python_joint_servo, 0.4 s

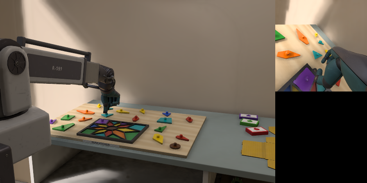R joints -7 77 85 14 -42 -22, 691 122 55, -1 0 -100, 93 37 -1, 6, tips 18 29 104, 18 65 105, 7 35 83, -9 30 76, -17 31 66. Torso joints 685. Base. Camera -396 -684 489, 83 49 -24, 51 -86 0
arm.servo_j([-0.119, 1.340, 0.085, 0.242, -0.734, -0.392])
arm.gripper.move(0.006)
arm.move_thumb(0.018, 0.029, 0.104)
arm.move_index(0.018, 0.065, 0.105)
arm.move_middle(0.007, 0.035, 0.083)
arm.move_ring(-0.009, 0.030, 0.076)
arm.move_little(-0.017, 0.031, 0.066)
torso.move(0.685)
base.move(0.000, 0.000, 0.000)

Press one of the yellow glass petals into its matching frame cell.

arm.servo_j([-0.139, 1.375, 0.179, 0.103, -0.736, -0.169])
arm.gripper.move(0.009)
arm.move_thumb(0.018, 0.027, 0.105)
arm.move_index(0.018, 0.068, 0.105)
arm.move_middle(0.006, 0.036, 0.087)
arm.move_ring(-0.009, 0.031, 0.078)
arm.move_little(-0.018, 0.032, 0.070)
